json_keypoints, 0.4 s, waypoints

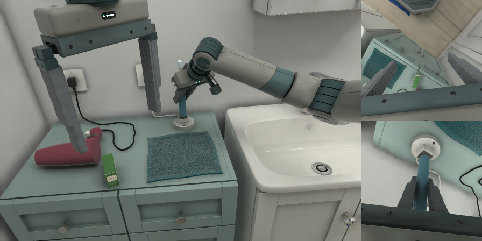R 790 -471 109, 62 -18 -76, 28 96 0, 26. L 520 -53 312, 0 0 -100, 0 100 0, 128. Camera 227 117 500, 60 -62 -51, -74 -67 -6
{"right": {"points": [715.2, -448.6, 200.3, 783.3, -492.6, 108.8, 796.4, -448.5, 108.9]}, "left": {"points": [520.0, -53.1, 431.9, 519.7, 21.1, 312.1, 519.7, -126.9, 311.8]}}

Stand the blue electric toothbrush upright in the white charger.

{"right": {"points": [714.6, -448.4, 187.4, 784.0, -487.7, 96.0, 794.3, -453.1, 96.0]}, "left": {"points": [519.8, -53.0, 432.0, 519.6, 21.1, 312.0, 519.7, -126.9, 311.9]}}
